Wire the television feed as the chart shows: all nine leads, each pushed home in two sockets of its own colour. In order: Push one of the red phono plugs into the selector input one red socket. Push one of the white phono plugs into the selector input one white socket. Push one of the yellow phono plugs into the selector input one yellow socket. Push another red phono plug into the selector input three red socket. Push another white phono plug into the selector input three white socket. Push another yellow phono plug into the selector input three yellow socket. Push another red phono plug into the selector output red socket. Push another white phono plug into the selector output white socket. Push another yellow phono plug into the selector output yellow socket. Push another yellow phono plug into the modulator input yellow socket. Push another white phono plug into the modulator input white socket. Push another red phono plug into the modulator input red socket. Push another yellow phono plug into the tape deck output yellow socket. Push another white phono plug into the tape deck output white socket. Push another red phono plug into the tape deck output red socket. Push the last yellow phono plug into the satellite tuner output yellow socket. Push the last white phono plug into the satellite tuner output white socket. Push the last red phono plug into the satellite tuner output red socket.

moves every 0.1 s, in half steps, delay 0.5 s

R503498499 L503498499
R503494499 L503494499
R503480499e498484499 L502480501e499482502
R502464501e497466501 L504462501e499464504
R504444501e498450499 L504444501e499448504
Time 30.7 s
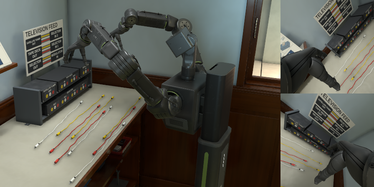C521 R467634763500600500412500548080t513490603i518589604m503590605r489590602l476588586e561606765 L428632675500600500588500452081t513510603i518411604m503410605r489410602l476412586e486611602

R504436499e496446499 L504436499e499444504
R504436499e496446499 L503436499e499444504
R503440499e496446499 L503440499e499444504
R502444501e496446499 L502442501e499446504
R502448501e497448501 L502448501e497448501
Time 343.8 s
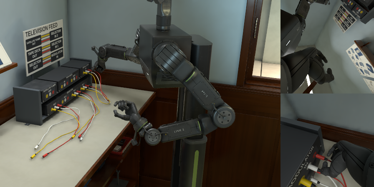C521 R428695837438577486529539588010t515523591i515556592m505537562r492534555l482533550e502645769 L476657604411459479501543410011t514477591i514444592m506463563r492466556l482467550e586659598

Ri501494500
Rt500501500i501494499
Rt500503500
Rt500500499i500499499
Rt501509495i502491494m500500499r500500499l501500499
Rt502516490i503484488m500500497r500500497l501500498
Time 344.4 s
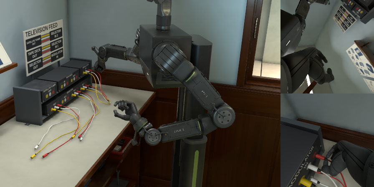C521 R428695837438577486528539588001t515528591i515548592m505537562r492534555l482533550e502645769 L476657604411459479501543410011t514477591i514444592m506463563r492466556l482467550e586659598

Rt502515492i503486490
Rm500500497l500500498
R494498498t502516491i504485489m500500497r500500498l500500498
R489496501t501512494i502488492r500500498
R487496502m500500497r500500498l501500498
R484496503t502514492i503486490r500500498
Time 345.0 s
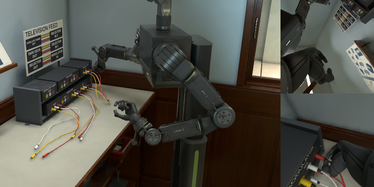C521 R428695838438577486529539588000t515529590i516544592m505537561r492534554l482533549e502645769 L476657604411459479501543410011t514477591i514444592m506463563r492466556l482467550e586659598

R482496502t503516491i504484489m500500497r500500498l500501498
R480496502t503518489i504483486r500500498l500500498
R480494502t504519488i505481485m500500498r500501498l500500498
R478496501t504520487i505481484m500501498l500501498
R483496501i505480484m500501499l500501499
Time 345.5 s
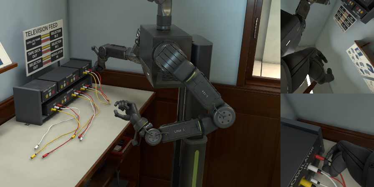C521 R428695838438577486529539588000t514530591i516544592m506537557r492534551l482533547e500644769 L476657604411459479501543410011t514477591i514444592m506463563r492466556l482467550e586659598

R485496499t504521486i505480483r500501499
R492498497
R497500495l500501500
R500500494t503515491i503486489m500500502r500500501l500500501
Rt502504497i501500496m500500504r500498503l501499504
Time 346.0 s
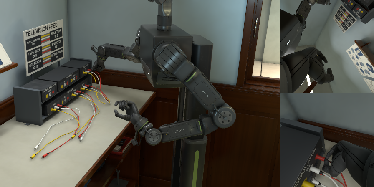C521 R426695839438577486529539587000t513530591i516544592m506537553r492535548l482534544e498643769 L476657604411459479501543410011t514477591i514444592m506463563r492466556l482467550e585659598

Rt501494501i499510499m500498507r500499504l500499503
Rt501492501i499512499m500499507r500499504l500499505
Rt500490502i498512501m500500506
Rt500496500i499505501
Rr500500502
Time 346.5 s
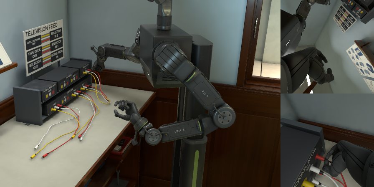C521 R426695838438577486529539588000t513530591i516544592m506538553r492535548l482535543e499644769 L476657604411459479501543410011t514477591i514444592m506463563r492466556l482467550e585660598

Rt500501499i500499500
R501498498i500499500
Ri500499500r500500502
hold
Rl501499501
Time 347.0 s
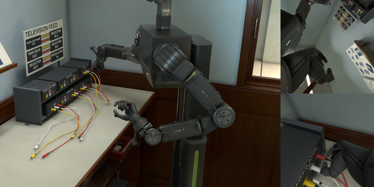C521 R426695838438577486528539588012t514522591i514557591m506537562r492534553l482533549e499644769 L476657604411459479501543410011t514477591i514444592m506463563r492466556l482467550e586659598

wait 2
R508484501
R516470503
R528452503
R542440500
R560430491
R578432482
R591452469
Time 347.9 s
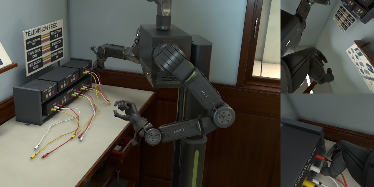C521 R426694838438577486528539588011t514523590i514556592m506537563r492534556l483532550e499644769 L476657604411459479501543410011t514477591i514444592m506463563r492466556l482467550e586659598

R596480461
R589506461
R576520462e577526467
R561526468
R546524471
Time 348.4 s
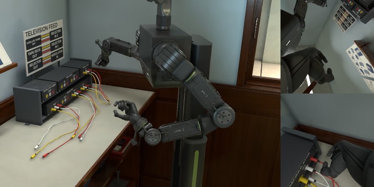C521 R435683838438577486529539588011t514523590i514556592m506537563r492534556l483532550e511644770 L476657604411459479501543410011t514477591i514444592m506463563r492466556l482467550e586659598

R529516482
R514508490
hold
hold
hold
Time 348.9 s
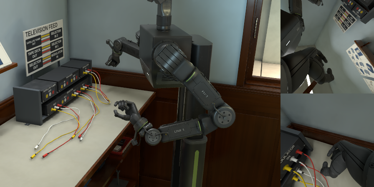C521 R452683830438577486529538588011t514523590i514556592m506537563r492534556l483532550e528649764 L476657604411459479501543410011t514477591i514444592m506463563r492466556l482467550e586659598

B500501500
B504507500
B511520501
B518533501
B523543502
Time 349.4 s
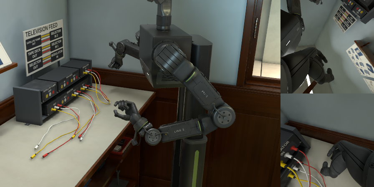C521 R456685828438577486528539588011t514523590i514556592m506537563r492534556l483532550e532651762 L476657604411459479501543410011t514477591i514444592m506463563r492466556l482467550e586659598

B526549502
B526550502
B524545501
B519536501
B513524501
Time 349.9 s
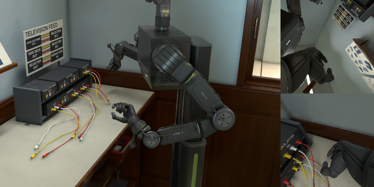C521 R453685818438577486528539588011t514523590i514556592m506537563r492534556l483532550e529651753 L473657594411459479501543410011t514477591i514444592m506463563r492466556l482467550e583660589

hold
hold
hold
hold
hold
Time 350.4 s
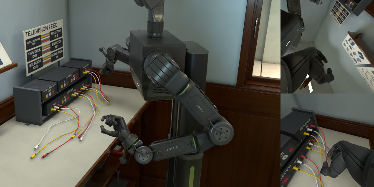C521 R444684791438578486528538588011t514523590i514556592m506537563r492534556l483532550e521651727 L466657566411459478502544410011t514477591i514444592m506463563r492466556l482467550e576659564

hold
hold
hold
hold
R491502476502494501500
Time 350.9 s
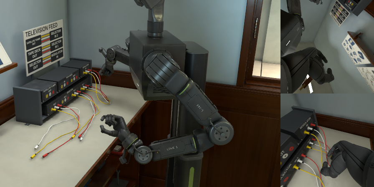C521 R444686791438577485528539588011t514523590i514556592m506537563r492534556l483532550e520651725 L466657567411459479502543410011t514477591i514444592m506463563r492466556l482467550e575659561

R483504450503488499500
R472508419505478497500
R464510399507472498500
R459514385509466499500
R455516377508462501500e521516475
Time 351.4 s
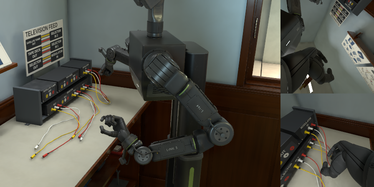C521 R443685791438577485528539588011t514523590i514556592m506537563r492534556l483532550e520651724 L466657566411459479502543410011t514477591i514444592m506463563r492466556l482467550e575659561

R454518373508460501500e518512479
R453518370508458501500e514510484
R453518370508458501500
R451518370508458503500
R451518370508458503500
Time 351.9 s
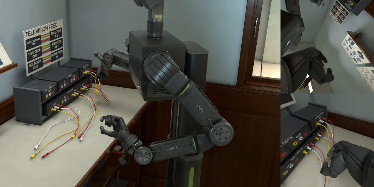C521 R437687773442579479513534593011t514523590i514556592m506537563r492534556l483532550e523654720 L466657566411459479502543410011t514477591i514444592m506463563r492466556l482467550e575659561

R452518368508458503500
R454518368508458503500e485514493
R453518370508458503500e480512495
R453518370507460504500e474514495
R453520370507460504500
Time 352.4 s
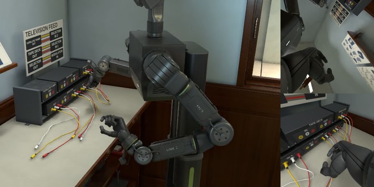C521 R427691747450581469486527595011t514523590i514556592m506537563r492534556l483532550e525657716 L466657566411459479502543410011t514477591i514444592m506463563r492466556l482467550e575659561

R453520370506460506500
R453520370507458504500
R453522370506458506500
R453522370506458506500
R452524372506458506500e442522485
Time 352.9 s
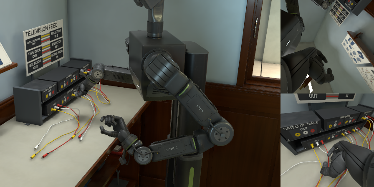C521 R418696720459582461459521589011t514523590i514556592m506537563r492534556l483532550e522661714 L466657566411459479502543410011t514477591i514444592m506463563r492466556l482467550e575659561

R452524372506460506500e436522483
R452524372506460508500
R452524372506460508500
R453526370504458508500 L501500498
R454528373504458508500
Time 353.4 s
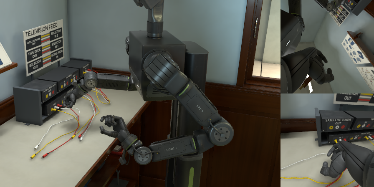C521 R408700694468583454434515574011t514523590i514556592m506537563r492534556l483532550e513666711 L465657566411459479502543410011t514477591i514444592m506463563r492466556l482467550e575659561

R454530373504458508500
R456532375503460509500
R457534382503462509500
R461534392501466509500
R466534406502470507500
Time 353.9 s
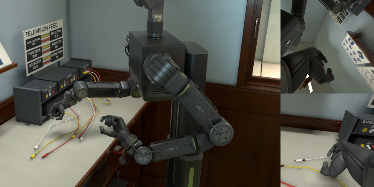C521 R398706667477584450416509553011t514523590i514556592m506537563r492534556l483532550e500671706 L465657566411459478502543410011t514477591i514444592m506463563r492466556l482467550e575659561

R471534423502476507500
R481534445501484504500
R488532462
R494522481
hold
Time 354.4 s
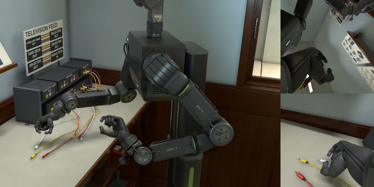C521 R389713643486584447404502528011t514523590i514556592m506537563r492534556l483532550e486674697 L465657566411459478502543410011t514477591i514444592m506463563r492466556l482467550e575659561

hold
hold
hold
hold
hold
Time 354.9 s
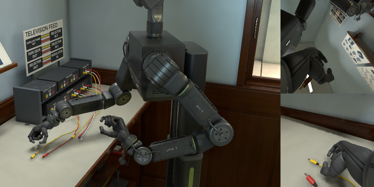C521 R386719633489584446402500520011t514523590i514556592m506537563r492534556l483532550e479675690 L465657566411459478502543410011t514477591i514444592m506463563r492466556l482467550e575659561

R501500503
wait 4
R498508482500502500500
R495518465500506500500
R494528449500510500500
R495536447502512501500
R495540458502512501500
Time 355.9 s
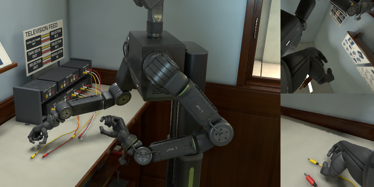C521 R385719634489584446402500520011t514523590i514556592m506537563r492534556l483532550e479675690 L465657566411459479502543410011t514477591i514444592m506463563r492466556l482467550e575660561

R497542472e498506457
R501536485500506500500e495500477
R502528494e492498493
R501518498
hold
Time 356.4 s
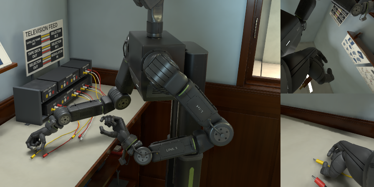C521 R384724626487584447403500525011t514523590i514556592m506537563r492534556l483532550e478677681 L465657566411459478502543410011t514477591i514444592m506463563r492466556l482467550e575659561

hold
R502502501
hold
Rt500505500i500496500
hold
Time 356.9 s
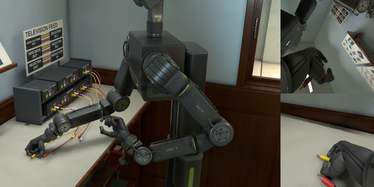C521 R384730623485584448404500528010t515523590i515555591m506537563r492534556l483532550e477678676 L465657566411459479502543410011t514477591i514444592m506463563r492466556l482467550e575659561

Ri501496500
Ri500496500
Ri500496500
Ri500496501
Rt499502500i500496500
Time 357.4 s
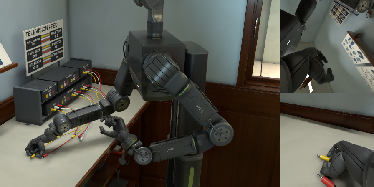C521 R384730623485584448404500528008t515525590i515554591m506537563r492534556l483532550e477678676 L465657566411459479502543410011t514477591i514444592m506463563r492466556l482467550e575659561

Rt499500500i500498500m500500499
Rt500504498i501496498m500500497r500500498l500500498
Ri501495498
Rm500500497r500500497
Rm500500497l500500498
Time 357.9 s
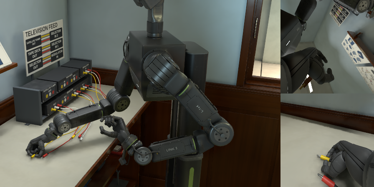C521 R384730623485584448404500528003t515528590i515549592m506537563r492534556l483532550e477678676 L465657566411459479502543410011t514477591i514444592m506463563r492466556l482467550e575659561

hold
Rt500504499m500500497r500500498l501500498
hold
Rm500500497r500500498l500500498
hold
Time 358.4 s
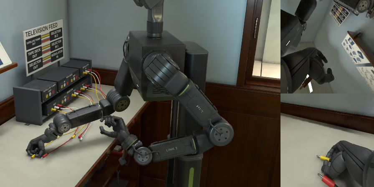C521 R384730623485584448404500528001t515528590i516547591m506537559r492534553l482533548e477678676 L465657566411459479502543410011t514477591i514444592m506463563r492466556l482467550e575659561

R502494501r499500498l500501499
R502486501
R500480500r500501499l500501499
R502474501t500502499i500498499m500500501
R503460505m500500502r500501500l500501500
R504446512500504500500l500500501
R510428533500510500500r500500501
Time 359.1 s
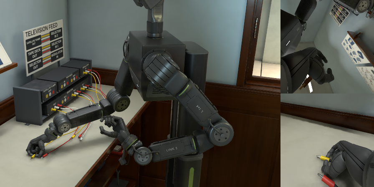C521 R384730623485584448404500528001t515528590i516547592m506537554r492534550l482533545e477678676 L465657566411459479502543410011t514477591i514444592m506463563r492466556l482467550e575659561

R516418554501520498500
R523414582501528496500
R529420601499534496500t501503499i501497498e545500547
R534430617499538496500t501504499i501496498
R536438626499538496500r500501499
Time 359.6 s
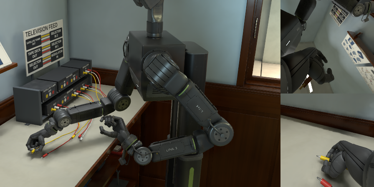C521 R384723624484584448404500529002t515528590i515548592m506537556r492535550l482534545e478678678 L465657566411459479502543410011t514477591i514444592m506463563r492466556l482467550e575659561

R536446630500540494500t500505499i500495498m500500499l500501499
R536454632500540494500
R537460635499540496500t500504498m500500498r499500499
R537464635499540496500e547486543
R538468637499540496500e545484543
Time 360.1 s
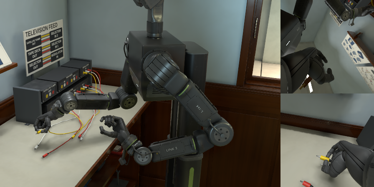C521 R389707643476584452413502549001t515528590i516547592m506537556r492535550l482534545e486678686 L465657566411459479502543410011t514477591i514444592m506463563r492466556l482467550e575659561

R536470637499540496500e542482539
R536474637497540495500e539484534
R537476639497540495500e536484531
R538478637497540495500e533484528
R537478639499540496500e528484524
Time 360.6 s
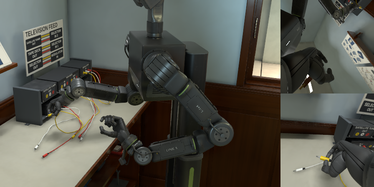C521 R396697670466585459430506571001t514528590i515547592m506537554r491535549l482535544e497676694 L465657566411459479502543410011t514477591i514444592m506463563r492466556l482467550e575659561

R537480639499542496500e524484523
R535480639497542495500
R535480639497542495500
R535482639497540495500
R535482639497540497500e501484523
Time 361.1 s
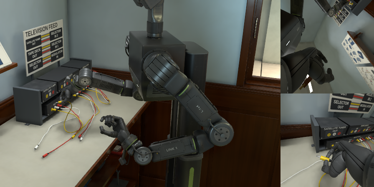C521 R404692699459585468452510587001t514528590i515547592m506537554r491535549l482535544e506673702 L465657566411459479502543410011t514477591i514444592m506463563r492466556l482467550e575660561

R533482640497540497500e496480530
R533482640497542497500e501462553
R533484640497542497500e505442573
R529484641497542497500e508424589
R527484640496540499500e503412590
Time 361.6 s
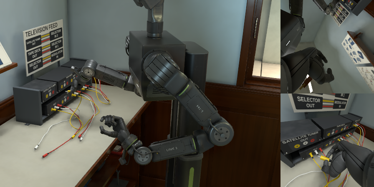C521 R411688727454586478478513597001t514528590i515547592m506537554r491535549l482535544e509670706 L465657566411459479502543410011t514477591i514444592m506463563r492466556l482467550e575659561

R520486640496540499500e494406587
R511490635496538499500e479408575
R489504614498536499500e452430555
R467520586498532499500e430458533
R454536554500524500500e425480515
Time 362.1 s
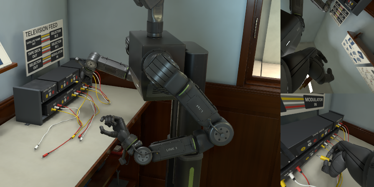C521 R418686756451587489507517598001t515528590i515547592m506537554r491535549l482535544e510661717 L465657566411459479502543410011t514477591i514444592m506463563r492466556l482467550e575659561

R456546531500516500500
R468544514
R479538506
hold
R496510499
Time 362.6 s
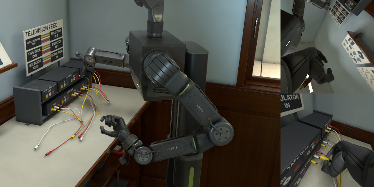C521 R417687781450587498531520593001t515528590i515547592m506537554r491535549l482535544e504645731 L466657566411459479502543410011t514477591i514444592m506463563r492466556l482467550e575659561

Rt501503499i501497498
Rm500500501r500500501
Rm500500502l501499501
Rt500502499
Rm500500502r500500501
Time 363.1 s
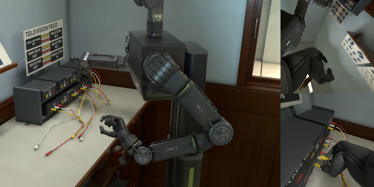C521 R411694784450587501536520591001t515528590i515547592m506537554r491535549l482535544e494645731 L465657566411459479502543410011t514477591i514444592m506463563r492466556l482467550e575659561

hold
R501498496
hold
hold
hold
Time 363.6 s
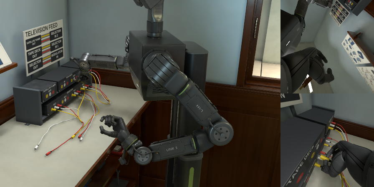C521 R411695784450587501536520591001t515528590i516547592m506537556r491535550l482534545e494646731 L465657566411459479502543410011t514477591i514444592m506463563r492466556l482467550e575659561

hold
hold
hold
hold
hold
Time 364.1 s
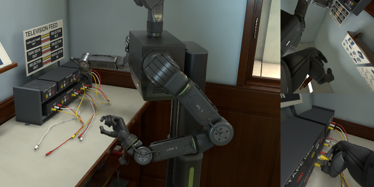C521 R411695784450587501535520591002t515528590i516547592m506537557r491535550l482534545e494646731 L465657566411459479502543410011t514477591i514444592m506463563r492466556l482467550e575659561

hold
hold
hold
R493500496
R488502492
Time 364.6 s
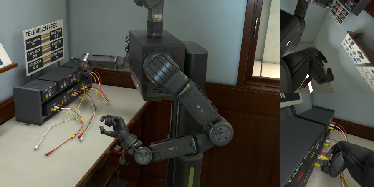C521 R411695784450587501535520591002t515528590i516547592m506537557r491535550l482534545e494646731 L465657566411459479502543410011t514477591i514444592m506463563r492466556l482467550e575659561

R485500493
R487500496
R489498501
R491498501
R493498502
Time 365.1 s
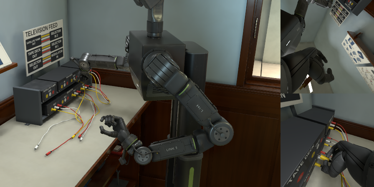C521 R411695784450587501536520591002t515528590i516547592m506537557r491535550l482534545e494646731 L465657566411459479502543410011t514477591i514444592m506463563r492466556l482467550e575659561

R494498500
hold
hold
R498498499
Rt501504499
